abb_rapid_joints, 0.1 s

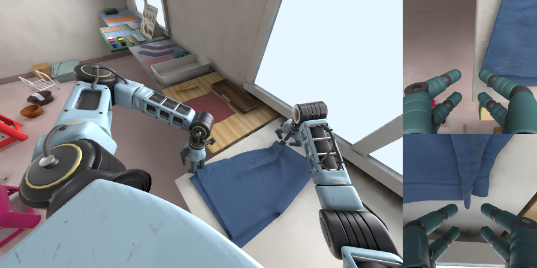R joints 52 -1 -37 65 12 -93 -44, 634 -71 73, 38 -9 -92, 23 97 0, 30, tips 18 -24 131, 19 22 131, -19 23 131, -19 -22 131. L joints 93 62 -115 132 -94 82 -42, 290 220 38, -23 9 -97, -37 -93 0, 22, tips 18 19 131, 19 -19 131, -19 -19 131, -19 19 131. Torso joints 626. Base. Head 35 52. Camera 116 44 559, 50 35 -79, 57 -82 0
T_ROB_R: MoveAbsJ [52.0,-1.0,-37.2,65.3,12.1,-93.0,-44.0], vmax, fine, tool0;
T_ROB_R: g_MoveTo 29.8;
T_ROB_R: Set_thumb [18.2,-23.6,130.8];
T_ROB_R: Set_index [18.6,22.3,131.0];
T_ROB_R: Set_middle [-18.6,22.7,130.8];
T_ROB_R: Set_ring [-18.6,-22.2,131.1];
T_ROB_L: MoveAbsJ [92.8,61.6,-114.7,132.2,-93.6,82.1,-41.6], vmax, fine, tool0;
T_ROB_L: g_MoveTo 22.5;
T_ROB_L: Set_thumb [18.3,19.3,131.5];
T_ROB_L: Set_index [18.6,-19.3,130.9];
T_ROB_L: Set_middle [-18.6,-19.4,131.4];
T_ROB_L: Set_ring [-18.6,19.4,131.3];
Set_torso [625.7];
Set_base [0.0,0.0,0.0];
Set_head [34.9,51.9];

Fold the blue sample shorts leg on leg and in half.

T_ROB_R: MoveAbsJ [52.1,-1.2,-37.5,64.0,11.5,-91.4,-43.6], vmax, fine, tool0;
T_ROB_R: g_MoveTo 31.6;
T_ROB_R: Set_thumb [18.2,-24.2,130.9];
T_ROB_R: Set_index [18.6,23.7,131.4];
T_ROB_R: Set_middle [-18.6,24.3,131.2];
T_ROB_R: Set_ring [-18.6,-23.6,131.4];
T_ROB_L: MoveAbsJ [92.3,60.7,-114.7,131.1,-92.8,82.2,-42.0], vmax, fine, tool0;
T_ROB_L: Set_thumb [18.3,19.8,131.6];
T_ROB_L: Set_index [18.6,-20.1,131.3];
T_ROB_L: Set_middle [-18.6,-20.1,131.3];
